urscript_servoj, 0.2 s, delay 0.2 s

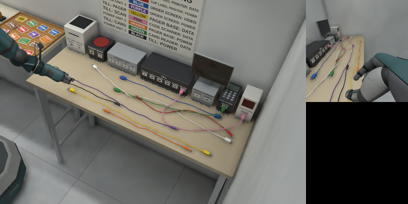R joints -29 40 109 -22 60, 609 344 1004, 15 68 -72, 96 -26 -4, 16, tips 15 26 125, 15 68 125, 6 44 74. Torso joints 711. Base. Camera 1380 -473 2039, -26 62 -74, 89 44 6
servoj([-0.5031, 0.6963, 1.8985, -0.3814, 1.0499])
rq_move(214)
set_thumb([0.015, 0.026, 0.125])
set_index([0.015, 0.068, 0.125])
set_middle([0.006, 0.044, 0.074])
set_torso([0.711])
set_base([0.000, 0.000, 0.0000])

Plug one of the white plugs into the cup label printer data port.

servoj([-0.6062, 0.8073, 1.6853, -0.2070, 0.6202])
rq_move(213)
set_thumb([0.015, 0.025, 0.125])
set_index([0.015, 0.069, 0.125])
set_base([0.000, 0.000, -0.0005])
